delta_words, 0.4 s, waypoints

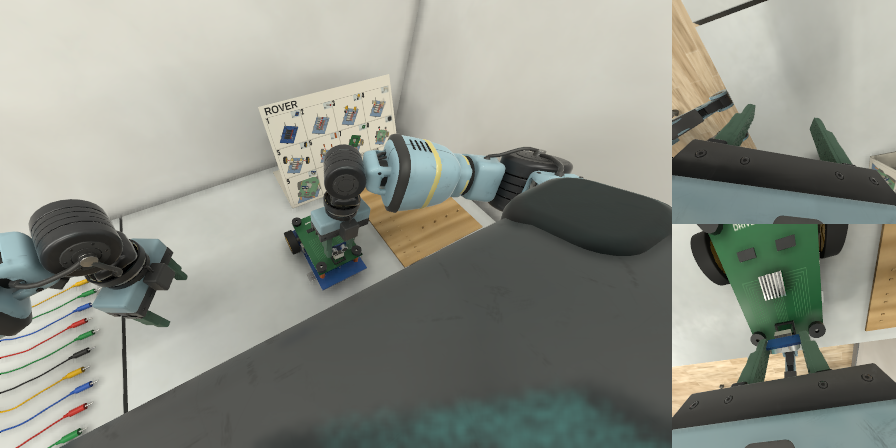R 5 498 298, -4 99 -11, 88 9 47, 43. L -309 460 166, 0 100 1, 1 -1 100, 78. Base. Camera 1372, 0 81 59, 100 0 0

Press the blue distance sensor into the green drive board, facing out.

R down 12 tipaway 1 close 10 L right 0 B500500500
